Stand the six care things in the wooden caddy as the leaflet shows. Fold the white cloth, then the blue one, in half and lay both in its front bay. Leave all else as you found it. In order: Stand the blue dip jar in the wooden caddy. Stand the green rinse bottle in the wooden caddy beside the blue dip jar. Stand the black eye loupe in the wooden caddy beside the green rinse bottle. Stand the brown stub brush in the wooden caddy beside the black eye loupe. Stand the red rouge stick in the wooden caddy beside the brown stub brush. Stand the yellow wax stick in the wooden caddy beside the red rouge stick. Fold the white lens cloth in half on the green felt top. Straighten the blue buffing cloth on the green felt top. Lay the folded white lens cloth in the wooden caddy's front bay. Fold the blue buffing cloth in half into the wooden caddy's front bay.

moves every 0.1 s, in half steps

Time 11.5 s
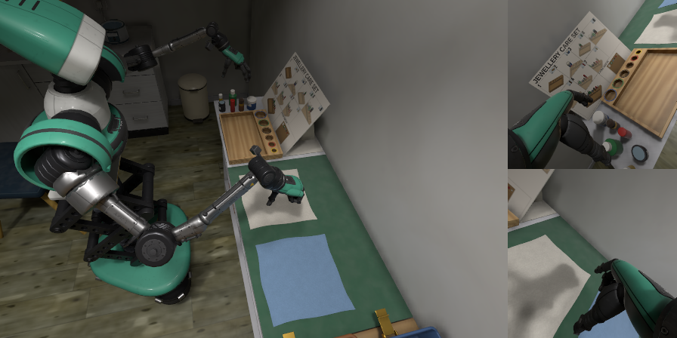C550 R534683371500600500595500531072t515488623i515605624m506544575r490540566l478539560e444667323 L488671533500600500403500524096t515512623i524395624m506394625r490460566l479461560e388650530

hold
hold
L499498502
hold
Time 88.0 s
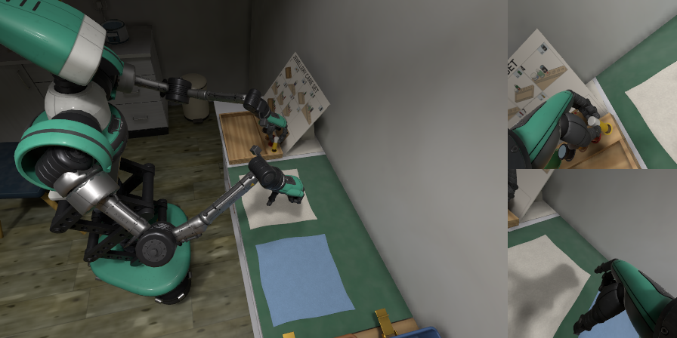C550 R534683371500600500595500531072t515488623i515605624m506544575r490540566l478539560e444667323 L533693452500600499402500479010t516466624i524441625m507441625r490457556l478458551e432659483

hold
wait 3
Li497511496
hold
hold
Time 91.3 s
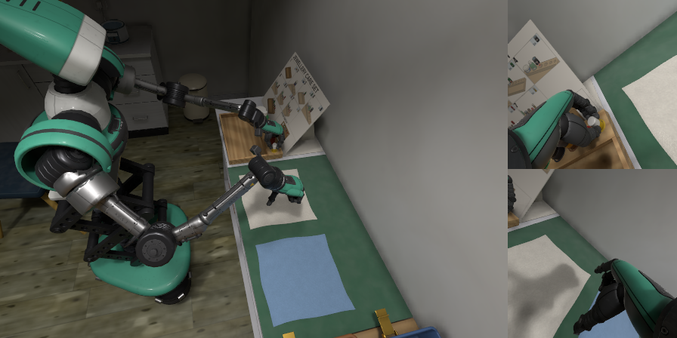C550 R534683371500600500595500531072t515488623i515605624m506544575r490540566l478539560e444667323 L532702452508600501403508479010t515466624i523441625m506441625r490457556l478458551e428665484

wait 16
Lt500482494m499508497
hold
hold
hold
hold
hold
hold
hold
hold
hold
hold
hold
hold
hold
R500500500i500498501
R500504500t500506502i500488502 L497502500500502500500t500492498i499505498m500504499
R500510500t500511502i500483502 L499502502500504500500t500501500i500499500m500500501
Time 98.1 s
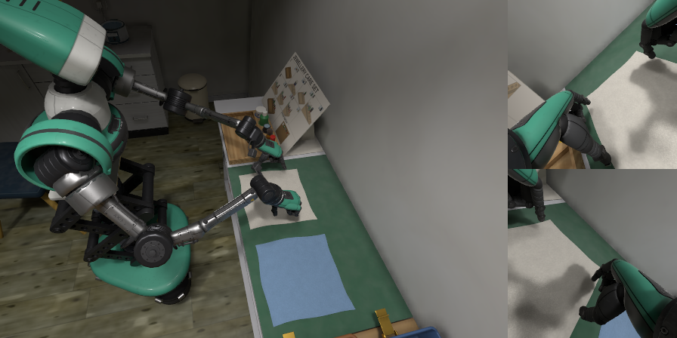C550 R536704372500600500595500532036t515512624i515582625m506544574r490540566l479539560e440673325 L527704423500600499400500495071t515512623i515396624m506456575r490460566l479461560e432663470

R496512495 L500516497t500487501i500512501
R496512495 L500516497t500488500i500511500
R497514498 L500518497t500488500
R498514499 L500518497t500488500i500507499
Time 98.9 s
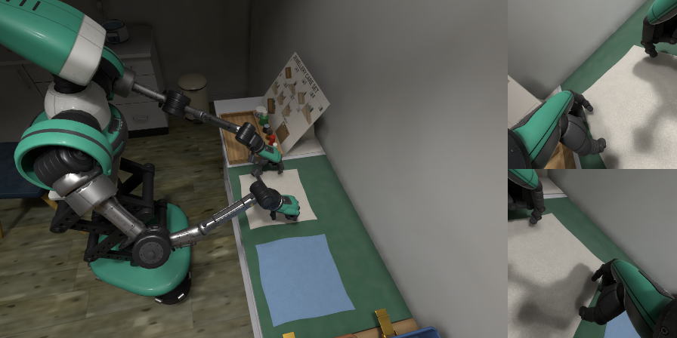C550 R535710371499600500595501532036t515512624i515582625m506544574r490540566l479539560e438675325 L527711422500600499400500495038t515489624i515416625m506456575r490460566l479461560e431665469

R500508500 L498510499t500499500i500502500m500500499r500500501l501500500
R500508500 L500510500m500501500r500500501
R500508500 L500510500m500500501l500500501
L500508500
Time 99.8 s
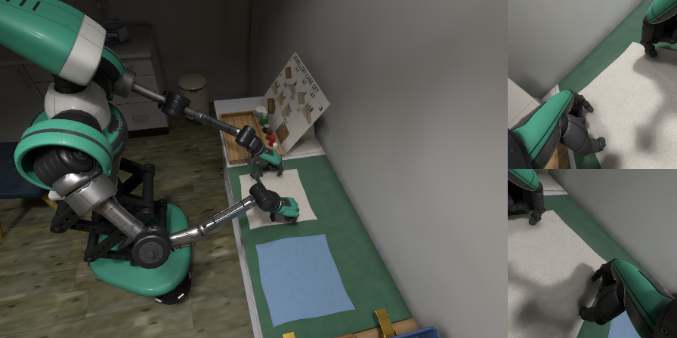C550 R535712371499600500595501532036t515512624i515582625m506544574r490540566l479539560e438675325 L527714422500600499400500495036t515488624i515418625m506456574r490460566l478461560e431666468

R500502500 L499502502
R500504500 L500506500
R498508499 L500508500
R498508499 L500508500
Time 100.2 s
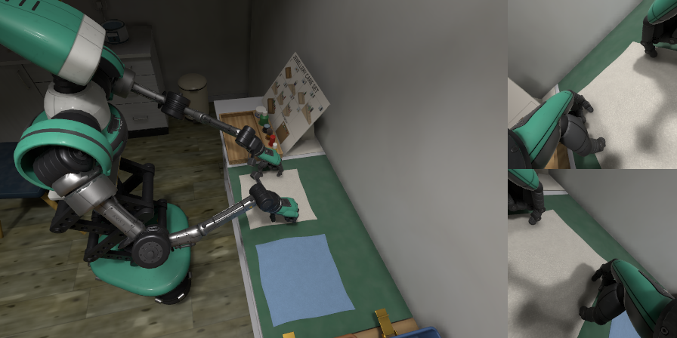C550 R535713371499600500595501532036t515512624i515582625m506544574r490540566l479539560e438675325 L527714422500600499400500495036t515489624i515418625m506456574r490460566l478461560e431666468

R500510500 L500510500500500503500
R500512500t500499500 L500510500
hold
Rt500499500
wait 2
Ri501500501
hold
R501510498t501499501
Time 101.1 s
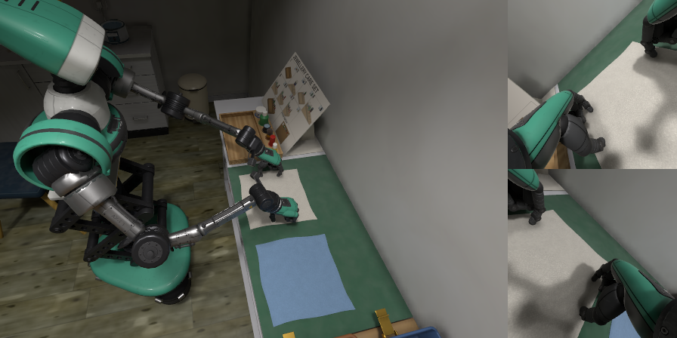C550 R535713371499600500595501532036t515512624i515582626m506544574r490540566l479539560e438675325 L527714422500600499400500495036t515488624i515418625m506456574r490460566l478461560e431666467

Lt501501501
hold
Rt500499500i500501500
L500510500500500500500t501501500
Ri500502500 Li500499501
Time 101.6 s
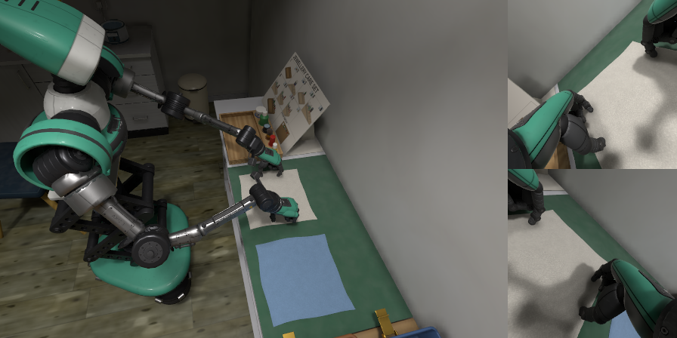C550 R535712371499600500595501532036t515511625i515581626m506544574r490540566l479539560e438675325 L527714422499600499400499495036t515488625i515418625m506456574r490460566l478461560e431666467

hold
Rt500504500i500496500 Lt500496500i500505500
L500510500500500503500i500504500
R500510500t500504500
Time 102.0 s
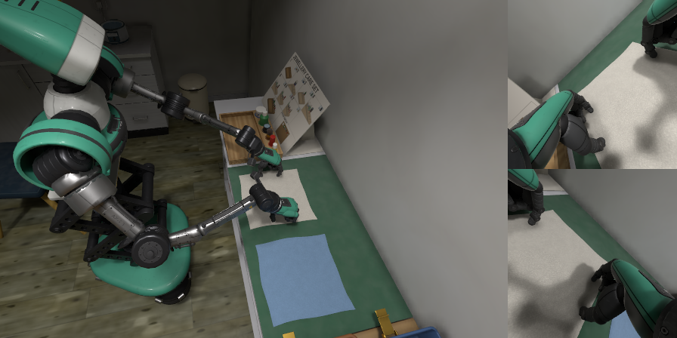C550 R535713371499600500595501532036t515512625i515581626m506544574r490540566l479539560e438675325 L527714422500600499400500496036t514488625i515419626m506456574r490460566l478461560e431666467

Ri500495500 Li501505500
Lt501496500
Rt501500500i500499500
R498510499t501505499i501495499m500500499l500500499
Rt501510499i501491499m500500497r500500497l500500497 L498508499
Rt501512499i501489499 Lt500495500
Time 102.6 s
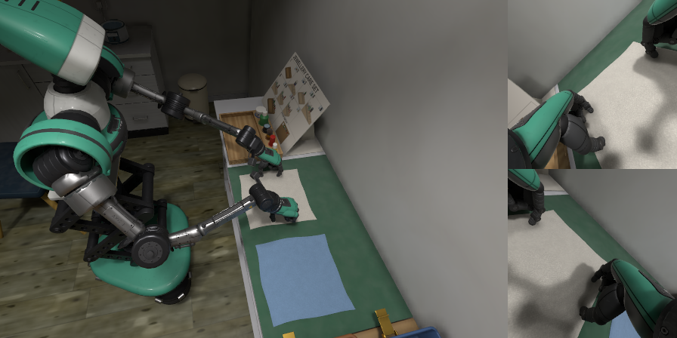C550 R535713371499600500595501532034t515512624i515579625m506544573r490540565l479539559e438675325 L527714422499600499400499495034t515487625i515419626m506456574r490460566l478461560e431666467

R500508500t501512499i501490499m500500497r500500497 Li500500499
Rt501512499i501491499m500500497r500500497l501501498 L498510499t500495500
R502510501499500502500t501512499i501492499m500500497l501501498
Rt501512499m500500497r500500497l501501498
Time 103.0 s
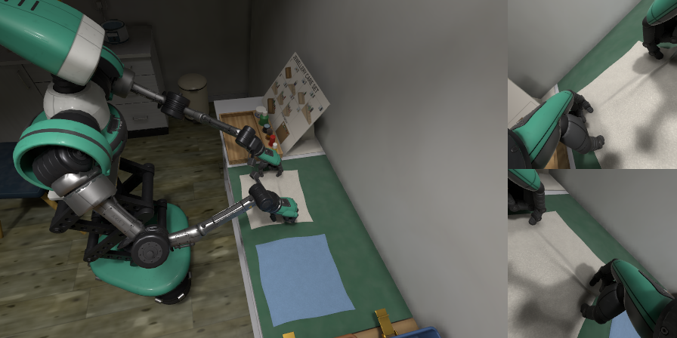C550 R535713371498600500595502532024t515517624i516568624m506544569r490540562l479540556e438675325 L526714421499600499400499496031t514484625i515419625m506456574r490460566l478461560e431666467

R503508502t501512499i500496500m500500497r500500497l500500498 L503510500t501495500
Rt501513498i500496499m500500497l500500498
Rt502513498i500496499m500500497r500501497l500500498
Rt502512498i500496499m500500497l500501498 L503508500t501498499i500501500
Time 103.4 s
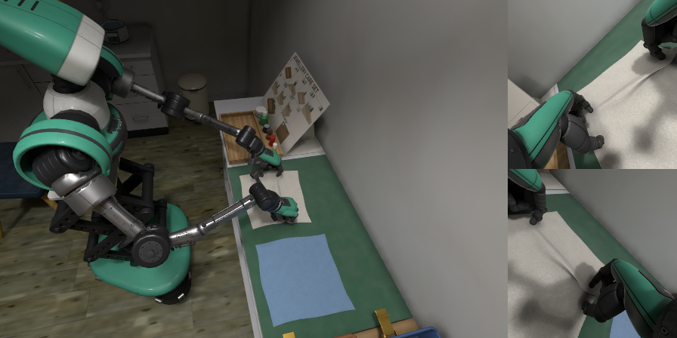C550 R535713371498600499595502532016t514523624i516563624m506544566r490540559l479540553e438675326 L526714421498600499400498495031t514484625i515419625m506456574r490460566l478461560e431665467

Ri500497500l500501498 Lt502494499i501506500m500500499r500500499l501500499
Rm500501498r500501499 Lt502489499i501510500m500500497r500500497l501500497
Rt501509499i500498500r500501499l500501499 Lt501489499i501510500
Rt501510499i500497500 L500510500t501490498i501510499m500500497r500500497
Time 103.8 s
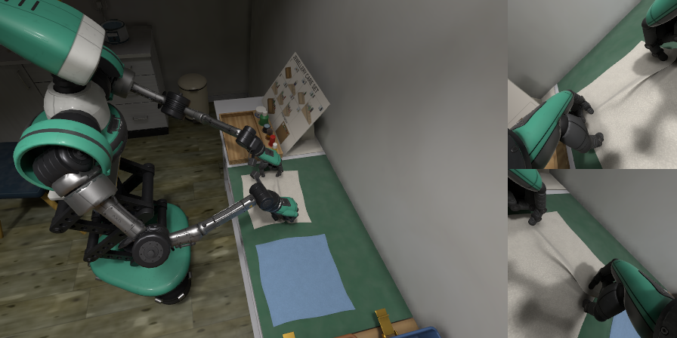C550 R535713372498600499595502532012t515525623i516561624m506544563r490542557l478542551e438675326 L527714421499600499400499495023t515478624i515424625m506456572r490460564l479461557e431666467

R502508501r499501499 Lt501491499i501510499m500500497r500500497l501500497
Rt501511498i500497499r499501499 L498510499t500493499i501510499m500500497
Rt501511498i500496499 Lm500500497r500500497
Lt500496500i501510499m500500497r500500497l500500498
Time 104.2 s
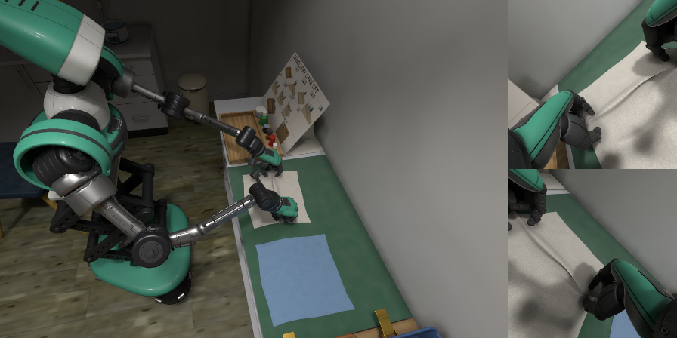C550 R535713372498600499595502532009t514527624i516558623m506545563r490543556l478542551e438675326 L527714421500600499400500495012t515469623i515428625m506456568r490460561l480461555e431666467

R504508501 L498512499t500497499i501510498m500500497l500500498
Rt502511498 Lt500497499i501510498m500500497r500499497
Ri501497500 Lt500497499i501510498m500500497l500499498
Li501509499
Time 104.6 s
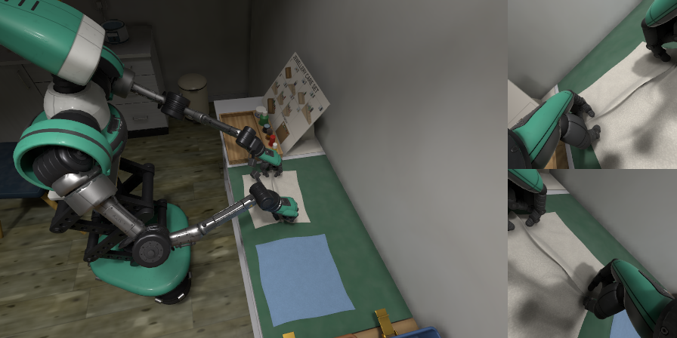C550 R535713372498600499595502532006t514530624i516556623m506545563r490543556l478542551e438675326 L527714421500600499400500495007t516465622i515431624m506456565r491459558l479461552e431666467

Rt501510498i500497499 Lm500499498r499499499
Rt501509498i500497499 Lt500499500l500499499
Rt501509498i500497499 Lt500498500i501508498r499499499
Lr500499499
Li501509498r500498499l500499500
Ri500497499 Lt500499500
hold
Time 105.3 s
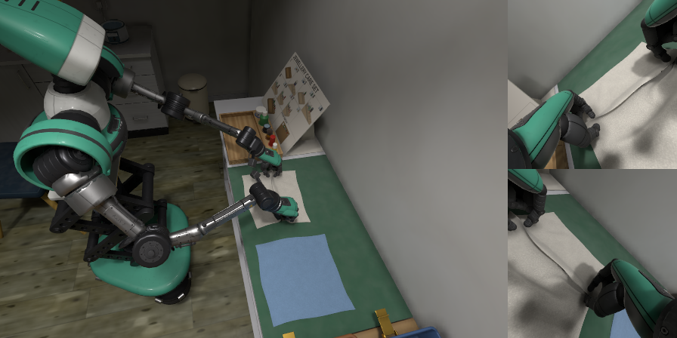C550 R535713372498600499595502532001t515534623i517555623m506545563r490543556l478542551e438675326 L527714421500600499400500495002t516462622i515435624m506455563r490457556l478458551e431666467

Rt501508498
Lt500499500i501507499
hold
Ri500497499
Lt500499500i501508499
Lt500499500
Lt500499500
Lt500498500i502509498
hold
Rt502509498i501495499 Lt500497499i502511497
R500506500t502514496i502491497 L496510499t500493497i502515495
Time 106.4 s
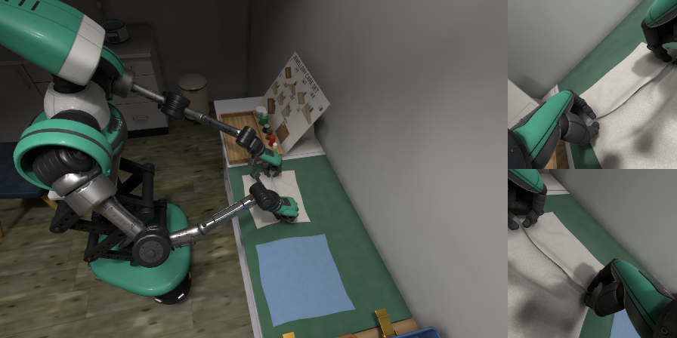C550 R535713372498600499595502532000t515535623i517554623m506545563r490543556l478542551e438675326 L527714421500600499400500495000t516458621i516439624m506455563r490457556l478458551e431666467

R503502500i502490496 L503500500500500500500t501493497
Rt502513496 Lt500494498
Rt501511496i501490496
hold
R498502499 Li502510497
Rt501511496 Lt501494498
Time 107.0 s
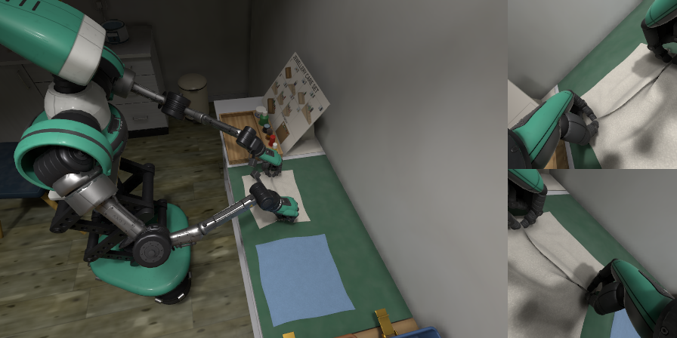C550 R535713372498600499595502532000t515539623i517553623m506545563r490543556l478542551e438675326 L528714421500600499400500495000t516457621i516442623m506455563r490457556l478458551e431666467

R500500500t501512496i502489496 L500498500
R500496500 L498496499t500493498i501511497
R500494500 L498492499i501511496
R500490500i502488496 L500488500t500492497
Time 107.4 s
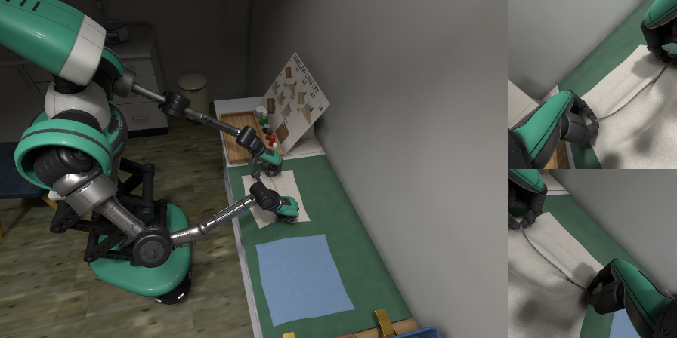C550 R535712372498600499595502532000t515539623i517553624m506545563r490543556l478542551e438675326 L527713421500600499400500495000t516457622i516443624m506455563r490457556l478458551e431665467

R500480500t501513495i502488495 L500478500t501490497i502512496
R500472500 L500470500
R500464500i502488495 L499460502
R499460502 L499454502t501490496i502513495
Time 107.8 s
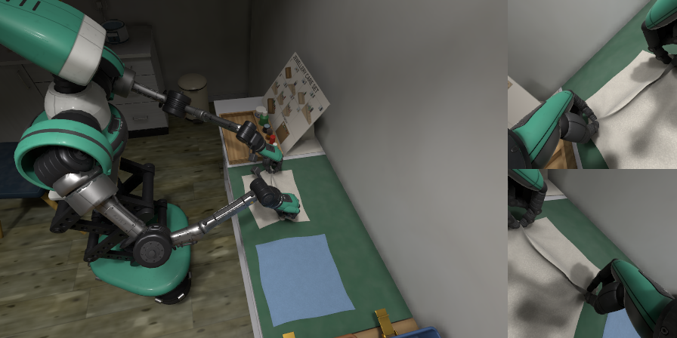C550 R535706372499600499595502532000t515539623i517553624m506545563r490543556l478542551e439674325 L528707421500600499400500495000t516457622i516443625m506455563r490457556l478458551e432664468

R499458502 L499452502t501489496
R499464502 L498460499
R500478500 L500476500
L500490500i503514495
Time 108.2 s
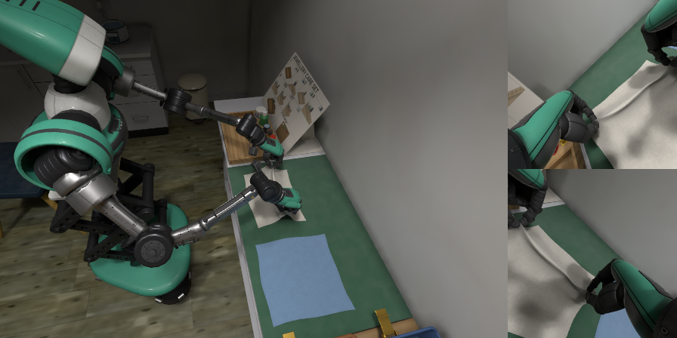C550 R535700372498600499595502532000t515539623i517553624m506545563r490543556l478542551e440672325 L528700421500600499400500495000t516457622i516443625m506455563r490457556l478458551e433662468

hold
hold
hold
Li501514494
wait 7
R509476501500498500500 L506476502500498500500
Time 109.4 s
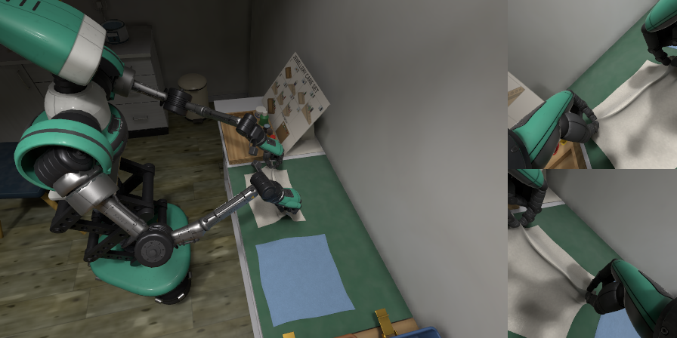C550 R535700372498600499595502532000t515539623i517553624m506545563r490543556l478542551e441672325 L528700421500600499400500495000t516457622i516443625m506455563r490457556l478458551e433662469

R519454504500496500500 L512452501500496500500
R528432505500494500500 L518430503500494500500e524450500
R530434507500492500500 L518432503500494500500e528438505
R527456504500494500500 L514462505500494500500e520454507
